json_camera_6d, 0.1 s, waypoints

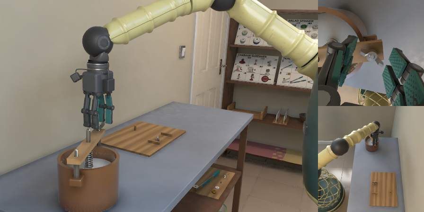R -183 41 934, -4 97 25, 48 -20 86, 52. Base. Camera 484, 4 -97 -24
{"arm": {"position": [-0.183, 0.041, 0.934], "rotation": [-0.877, -0.154, 0.454, 0.478, -0.197, 0.856], "gripper": 0.052}, "base": [0.000, 0.000, 0.000]}

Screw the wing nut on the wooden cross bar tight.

{"arm": {"position": [-0.183, 0.042, 0.934], "rotation": [-0.921, 0.054, -0.386, -0.387, -0.244, 0.889], "gripper": 0.052}, "base": [0.000, 0.000, 0.000]}
